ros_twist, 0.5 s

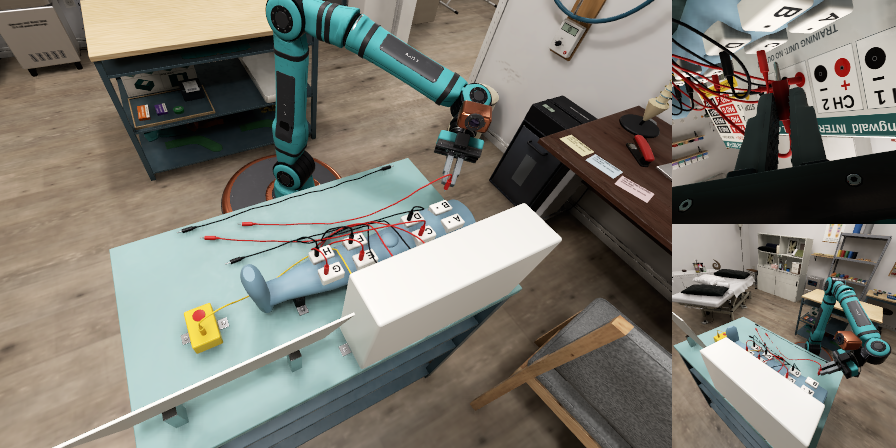R 671 14 1030, 41 -79 -45, 89 46 0, 10. Base. Camera 900 -668 1651, -40 47 -79, 69 72 7

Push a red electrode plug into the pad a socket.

twist: {linear: {x: 0.086, y: -0.059, z: -0.035}, angular: {x: 0.00, y: 0.00, z: 0.00}}
gripper: {position: 0.000}
cmd_vel: {linear: {x: 0.000, y: 0.000}, angular: {z: 0.000}}
